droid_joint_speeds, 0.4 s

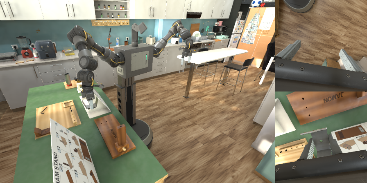R joints -12 132 -21 106 -44 29 -141, 359 -615 1103, 0 0 -100, 97 -23 0, 40. L joints -4 129 12 129 -67 33 142, 344 453 1190, 0 0 -100, 0 100 0, 110. Torso joints 794. Base. Camera 1154 -877 1638, -67 56 -48, 64 77 1

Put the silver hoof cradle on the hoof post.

[-0.07, 0.00, 0.05, -0.05, 0.01, 0.02, 0.00, 0.99, -0.07, 0.03, 0.03, -0.04, 0.02, 0.00, 0.00, 0.00, 0.000, 0.092, 0.000, -0.006]
